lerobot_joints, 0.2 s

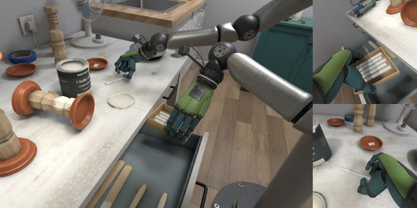R joints 46 8 -16 36 -2 -37 69, 787 -256 150, 35 34 -87, 70 -72 0, 16, tips 17 25 106, 17 68 108, 6 44 74, -10 40 66, -22 39 59. L joints 35 10 -50 86 -6 -101 102, 579 87 195, 15 -10 -98, -55 -84 0, 86, tips 15 5 125, 21 -98 126, 4 -96 125, -13 -95 122, -28 -97 106. Camera 673 542 586, -5 -81 -58, -100 1 8
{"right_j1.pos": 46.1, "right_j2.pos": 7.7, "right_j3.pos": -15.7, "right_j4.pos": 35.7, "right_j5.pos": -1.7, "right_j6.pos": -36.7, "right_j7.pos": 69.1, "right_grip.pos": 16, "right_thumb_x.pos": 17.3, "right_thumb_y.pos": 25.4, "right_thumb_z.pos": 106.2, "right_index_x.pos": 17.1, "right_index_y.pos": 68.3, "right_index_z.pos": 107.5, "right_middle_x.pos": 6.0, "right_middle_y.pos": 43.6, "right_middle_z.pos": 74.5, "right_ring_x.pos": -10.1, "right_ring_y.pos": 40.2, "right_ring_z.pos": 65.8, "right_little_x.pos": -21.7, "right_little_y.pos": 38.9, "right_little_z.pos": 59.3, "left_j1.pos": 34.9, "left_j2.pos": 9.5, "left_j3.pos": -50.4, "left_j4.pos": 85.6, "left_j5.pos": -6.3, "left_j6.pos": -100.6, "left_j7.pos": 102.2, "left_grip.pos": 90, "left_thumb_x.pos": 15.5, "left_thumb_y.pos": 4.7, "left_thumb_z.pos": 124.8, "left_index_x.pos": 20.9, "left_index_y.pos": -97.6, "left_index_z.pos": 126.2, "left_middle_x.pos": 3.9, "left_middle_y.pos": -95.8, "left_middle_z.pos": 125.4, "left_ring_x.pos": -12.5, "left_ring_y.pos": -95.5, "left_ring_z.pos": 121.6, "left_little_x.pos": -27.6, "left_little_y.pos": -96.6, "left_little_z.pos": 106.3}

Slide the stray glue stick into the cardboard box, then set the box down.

{"right_j1.pos": 46.7, "right_j2.pos": 7.6, "right_j3.pos": -15.7, "right_j4.pos": 33.5, "right_j5.pos": -1.7, "right_j6.pos": -35.1, "right_j7.pos": 69.0, "right_grip.pos": 17, "right_thumb_x.pos": 17.4, "right_thumb_y.pos": 25.3, "right_thumb_z.pos": 106.2, "right_index_x.pos": 16.9, "right_index_y.pos": 68.4, "right_index_z.pos": 107.6, "right_middle_x.pos": 5.9, "right_middle_y.pos": 43.6, "right_middle_z.pos": 74.6, "right_ring_x.pos": -10.2, "right_ring_y.pos": 40.3, "right_ring_z.pos": 65.5, "right_little_x.pos": -21.5, "right_little_y.pos": 39.0, "right_little_z.pos": 59.3, "left_j1.pos": 34.9, "left_j2.pos": 9.5, "left_j3.pos": -50.4, "left_j4.pos": 85.6, "left_j5.pos": -6.4, "left_j6.pos": -100.6, "left_j7.pos": 102.2, "left_grip.pos": 74, "left_thumb_x.pos": 12.7, "left_thumb_y.pos": -13.2, "left_thumb_z.pos": 126.8, "left_index_x.pos": 21.0, "left_index_y.pos": -89.3, "left_index_z.pos": 127.3, "left_middle_x.pos": 4.6, "left_middle_y.pos": -91.7, "left_middle_z.pos": 125.4, "left_ring_x.pos": -12.6, "left_ring_y.pos": -92.3, "left_ring_z.pos": 122.3, "left_little_x.pos": -27.6, "left_little_y.pos": -95.0, "left_little_z.pos": 107.1}
